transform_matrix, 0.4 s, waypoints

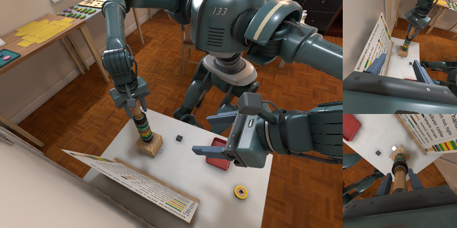R 489 60 276, 0 -1 -100, 100 -7 0, 44. L 429 333 409, 35 -71 -61, -90 -44 -1, 74. Base. Camera 580 454 728, -31 -53 -79, -80 59 -8
right matrix: 0.072 0.997 -0.002 0.489 0.997 -0.072 -0.006 0.060 -0.006 -0.002 -1.000 0.276; gripper: 0.044
left matrix: 0.261 -0.900 0.348 0.429 -0.554 -0.435 -0.710 0.333 0.790 -0.007 -0.613 0.409; gripper: 0.074
base: 0.000 0.000 0.000

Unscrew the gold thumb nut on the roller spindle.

right matrix: 0.071 0.997 -0.003 0.490 0.997 -0.071 -0.006 0.059 -0.006 -0.002 -1.000 0.275; gripper: 0.021
left matrix: 0.262 -0.900 0.348 0.429 -0.554 -0.435 -0.710 0.332 0.790 -0.007 -0.613 0.408
